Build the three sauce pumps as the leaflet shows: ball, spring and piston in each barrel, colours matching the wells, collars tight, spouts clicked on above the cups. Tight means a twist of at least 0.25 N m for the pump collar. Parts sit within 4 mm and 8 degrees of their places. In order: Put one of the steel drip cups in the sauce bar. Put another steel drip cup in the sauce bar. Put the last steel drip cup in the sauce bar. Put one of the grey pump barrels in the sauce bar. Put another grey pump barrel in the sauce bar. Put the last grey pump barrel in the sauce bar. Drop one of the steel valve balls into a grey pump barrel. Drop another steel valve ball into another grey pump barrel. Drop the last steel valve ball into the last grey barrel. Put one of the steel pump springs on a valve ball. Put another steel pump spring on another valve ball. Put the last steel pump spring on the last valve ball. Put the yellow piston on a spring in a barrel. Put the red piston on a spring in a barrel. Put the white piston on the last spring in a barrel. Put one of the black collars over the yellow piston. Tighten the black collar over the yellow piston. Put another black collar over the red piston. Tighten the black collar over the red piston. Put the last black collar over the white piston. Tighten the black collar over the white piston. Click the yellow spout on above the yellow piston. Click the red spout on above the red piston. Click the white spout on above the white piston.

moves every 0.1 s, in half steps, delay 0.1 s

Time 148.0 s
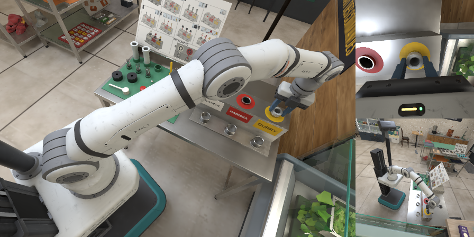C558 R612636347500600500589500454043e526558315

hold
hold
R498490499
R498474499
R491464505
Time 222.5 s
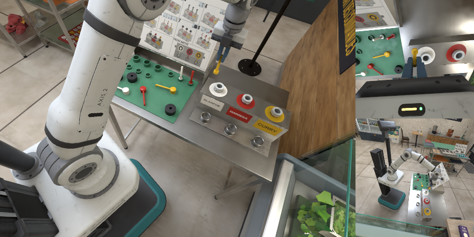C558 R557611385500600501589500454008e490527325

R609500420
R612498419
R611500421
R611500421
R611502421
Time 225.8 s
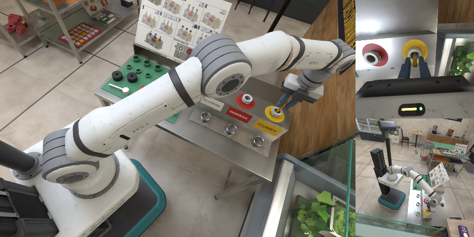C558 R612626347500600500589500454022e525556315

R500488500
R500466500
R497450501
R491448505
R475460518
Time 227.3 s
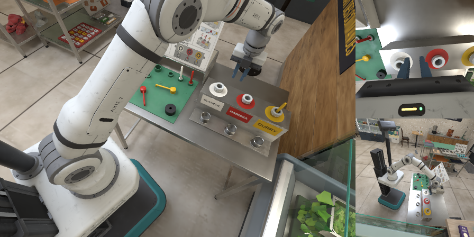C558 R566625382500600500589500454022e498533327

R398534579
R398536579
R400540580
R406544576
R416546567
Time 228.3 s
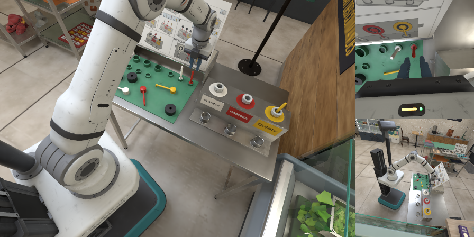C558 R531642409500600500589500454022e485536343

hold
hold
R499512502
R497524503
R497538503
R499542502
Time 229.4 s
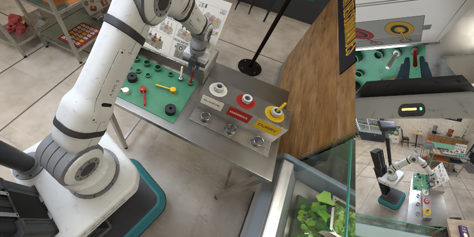C558 R531653409500600501589500454018e487540346

R500500500
hold
R500496500
R500478500
R500454500
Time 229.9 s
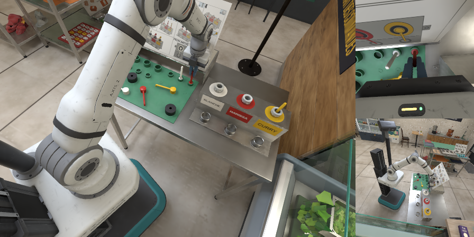C558 R531652409500600500589500454008e487540346

R503422497
R508402490
R523388475
R540388460
R560400445
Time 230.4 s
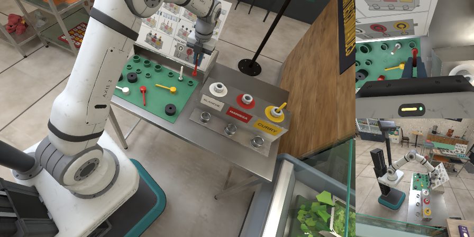C558 R535628405500600500589500454008e484531337

R572418432
R582438422
R589452416
R595466412
R596476410
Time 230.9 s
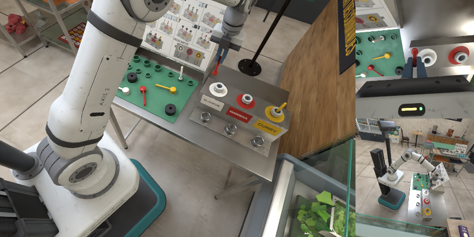C558 R556612386499600501589501454008e490527326

R596486410
R595492412
R588500418
R576504428
R554508449
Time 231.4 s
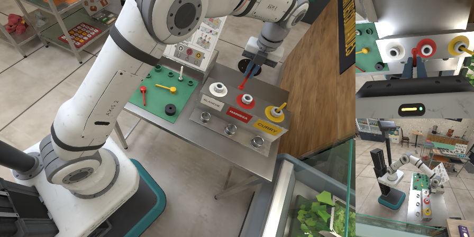C558 R579611365499600501589501454008e501531318

R535512469
R516508487
R505504493
hold
hold
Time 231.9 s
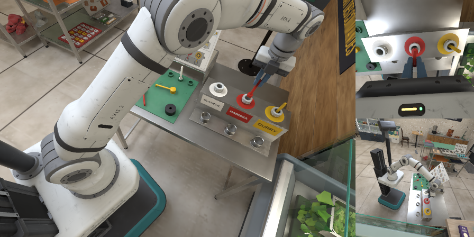C558 R584613361500600500589500454008e504533317

hold
R499508502
R499518502
R499526502
R499530502
R500540500
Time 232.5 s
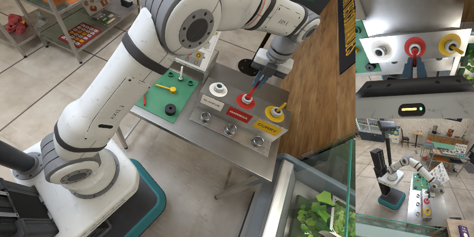C558 R584616361500600500589500454008e504534318

R500550500
R500544500
R500530500
R500514500
hold
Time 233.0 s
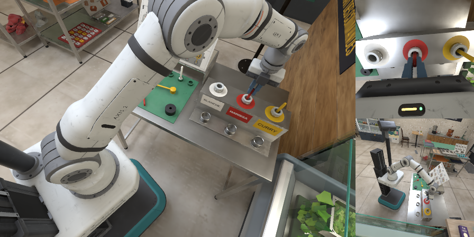C558 R584626361500600500589500454008e506536319

hold
R498500499500500500514
hold
hold
hold
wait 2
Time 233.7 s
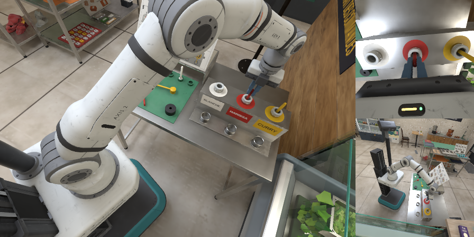C558 R584626361500600500589500454018e506536319

hold
hold
R500496500
R500478500
R500458500
R497450503
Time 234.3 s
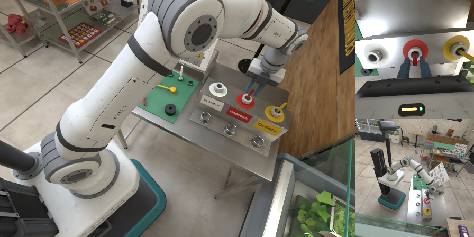C558 R584622361500600500589500454022e505535318

R488458508
R467474527
R443488548
R419504570
R406514580
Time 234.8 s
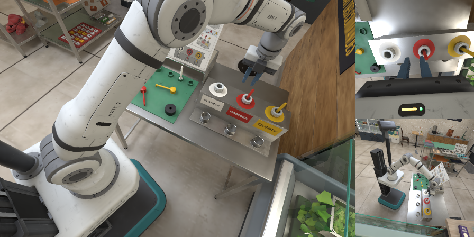C558 R573617370500600500589500454022e498530321

R400522584
R400526584
R400530584
R400532584
R401534582
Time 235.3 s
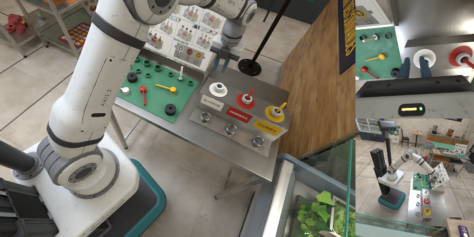C558 R548624391500600500589500454022e488528329

R403536583
R403542581
R406546580
R416550571
R430552558
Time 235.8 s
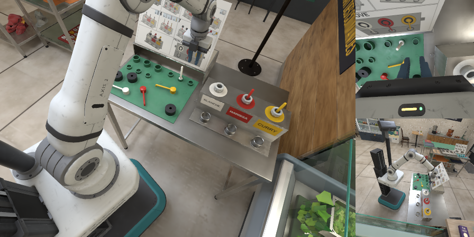C558 R524635410500600499589500454022e480531341

R454546537
R476536520
R492520508
hold
hold
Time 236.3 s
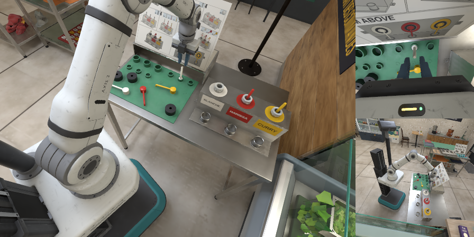C558 R518642416500600500589500454022e478535346

hold
R500500500
R500506500
R500518500
R500532500
R500542500
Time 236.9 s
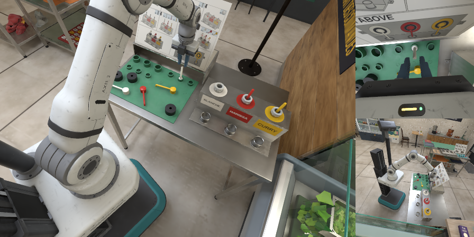C558 R518646416500600500589500454022e479536347

R498542499
R498536499
R500522500501500498478
hold
hold
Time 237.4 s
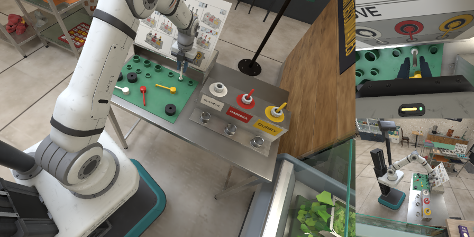C558 R518653416500600500589500454014e480539350

hold
R500500500
hold
R500488500
R500468500
R502440496
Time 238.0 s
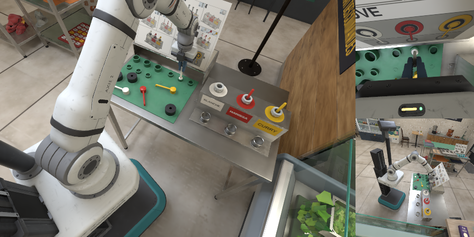C558 R518651416500600500589500454008e480538349

R506418492
R517404479
R533400462
R552406444
R565418427
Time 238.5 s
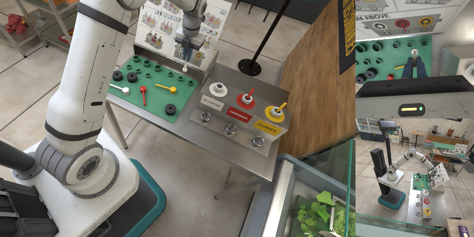C558 R524628409500600501589500454008e478528338

R573434418
R577446413
R580454412
R583458411
R578466416
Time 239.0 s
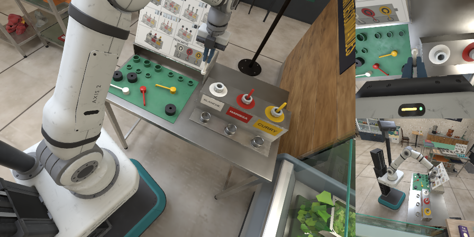C558 R544614388500600501589500454008e482523324

R568476424
R552490444
R534504464
R517510481
R506508492
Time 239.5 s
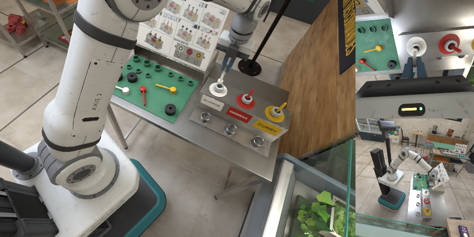C558 R556612375500600500589500454008e487523319

R501502498
hold
hold
hold
R500508500
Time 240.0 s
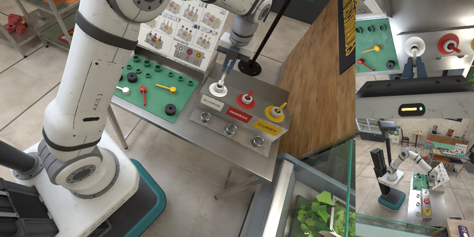C558 R556613375500600500589500454008e487523319

R499518502499502502500
R499526502
R502530501500500500500
R500538500
R498548499
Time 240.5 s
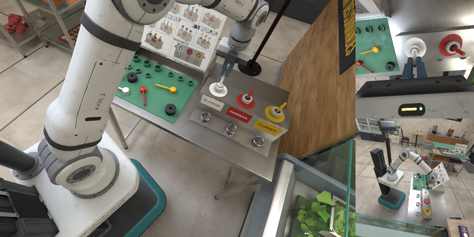C558 R556619375500600500589500454008e489524321

R500544500
R500532500
R500514500
hold
R500500500
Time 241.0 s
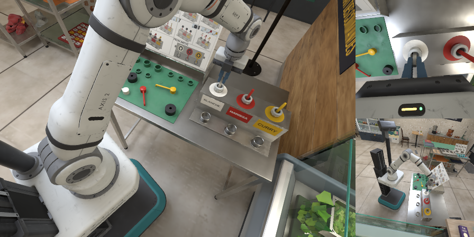C558 R556626375500600500589500454008e490526322

hold
hold
R500500500500500500514
hold
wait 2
R500488500
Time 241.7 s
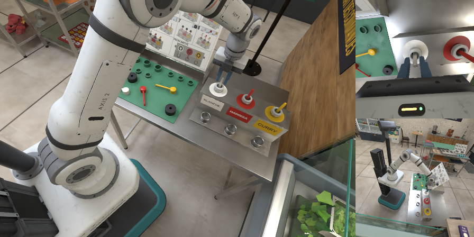C558 R556626375500600500589500454022e490526322

R500468500
R498450499
R493444497
R478456495
R460478492500502500500
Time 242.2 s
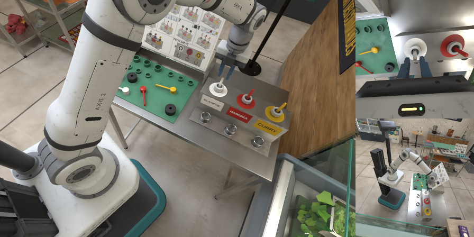C558 R555617375500600500589500454022e487523320

R436506486500506500540
R415534480500510500540
R399554477499512502540
R394568478499514502539
R398574479500514500500
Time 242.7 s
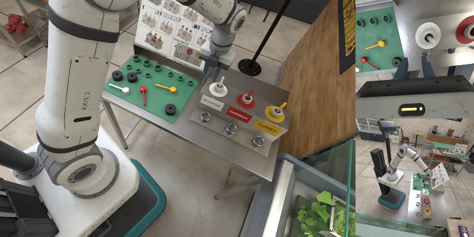C558 R536623371500600500585500448040e476517315

R401576478500514500500
R403580479500512500500
R407586479499510502500
R423590483501508503500
R443588487
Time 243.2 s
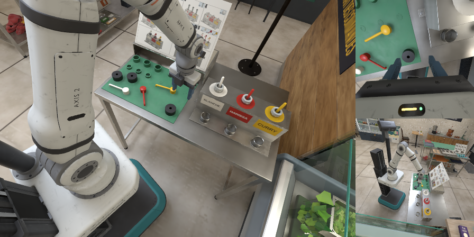C558 R512644365500600499579500439066e471516318

R464576492
R482556497500500500500
R494534500
hold
hold
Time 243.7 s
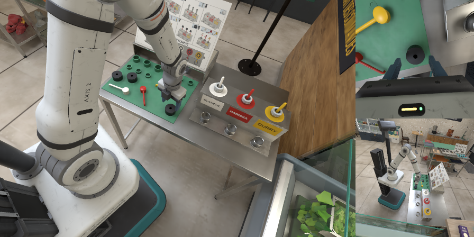C558 R505658364500600500578500438066e475520325

hold
hold
R500510500
R503524499
R501536498
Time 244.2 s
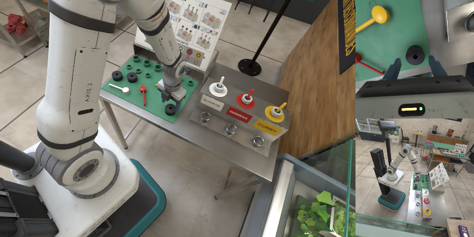C558 R505660364500600500578500438066e476521326

R500538500
R500534500
R500526500500500500460
R500514500500500500460
R500504500500500500460
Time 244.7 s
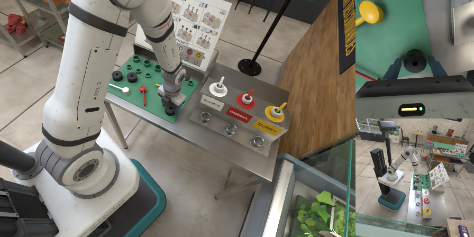C558 R505668364500600500578500438059e480525331

R500500500500500500460
R500498500500500500490
R500498500500500500490
R500496500500500500490
R500480500
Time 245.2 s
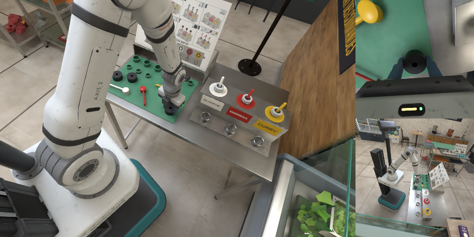C558 R505668364500600500578500438051e480525331

R501460498
R510444491500498500500
R527438481500496500500
R555434467500486500500
R578432452500472500500
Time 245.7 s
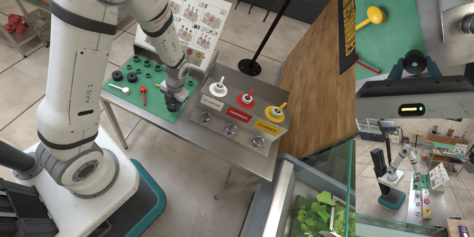C558 R511655360500600500581500441051e476519321

R596434447500452500500
R602440447498432499500
R607446451498418499500
R611448453498412499500
R615448459498410499500
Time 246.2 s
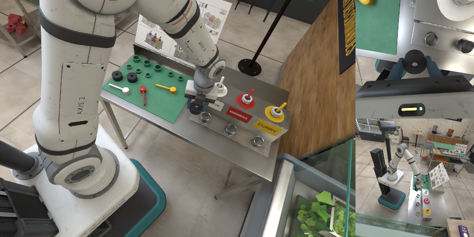C558 R536640348499600501600501495051e480517310

R616448466499408497500
R619450474499408497500
R620450478500408500500
R621450485500406500500
R620452492500406500500
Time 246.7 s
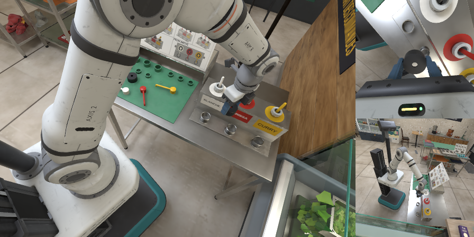C558 R566627342499600500573501568051e493522307

R622454499499408497500
R622456503499410497500
R624458510501414498500
R620460513500422500500
R610470518500444500500
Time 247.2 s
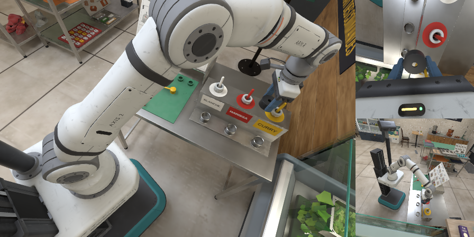C558 R597616343499600500506500600051e512537311

R594482520500466500500
R565498516501484498500
R539508510
R516506504
R506502502
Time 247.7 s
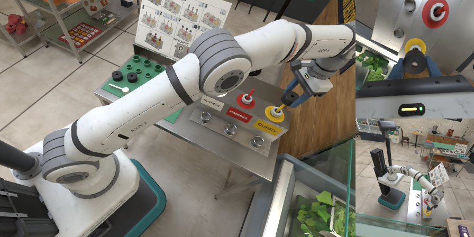C558 R611615346500600500490500599051e524554314

hold
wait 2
R500510500
R500522500
R502538501
R499546502
